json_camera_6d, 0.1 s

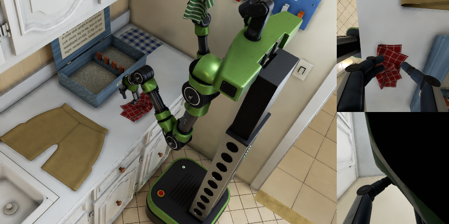R 178 -595 1596, 27 -32 -91, 67 74 -6, 0, tips 0 -2 141, 12 8 146, -12 3 144. L -205 -68 1851, -14 64 76, -83 -49 26, 35, tips 0 26 146, 12 -26 147, -12 -26 147. Base. Camera 1539, 15 -62 -77
{"right": {"position": [0.178, -0.595, 1.596], "rotation": [-0.687, 0.598, -0.412, 0.674, 0.736, -0.055], "gripper": 0.000, "thumb": [0.000, -0.002, 0.141], "index": [0.012, 0.008, 0.146], "middle": [-0.012, 0.003, 0.144]}, "left": {"position": [-0.205, -0.068, 1.851], "rotation": [-0.534, 0.598, -0.598, -0.834, -0.488, 0.257], "gripper": 0.035, "thumb": [0.000, 0.026, 0.146], "index": [0.012, -0.026, 0.147], "middle": [-0.012, -0.026, 0.147]}, "base": [0.000, 0.000, 0.000]}

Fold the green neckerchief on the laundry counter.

{"right": {"position": [0.201, -0.612, 1.610], "rotation": [-0.596, 0.582, -0.552, 0.706, 0.708, -0.016], "gripper": 0.000, "thumb": [0.000, 0.009, 0.135], "index": [0.012, -0.008, 0.139], "middle": [-0.012, -0.006, 0.140]}, "left": {"position": [-0.205, -0.068, 1.851], "rotation": [-0.534, 0.598, -0.598, -0.834, -0.488, 0.257], "gripper": 0.035, "thumb": [0.000, 0.026, 0.146], "index": [0.012, -0.026, 0.147], "middle": [-0.012, -0.025, 0.147]}, "base": [0.000, 0.000, 0.000]}
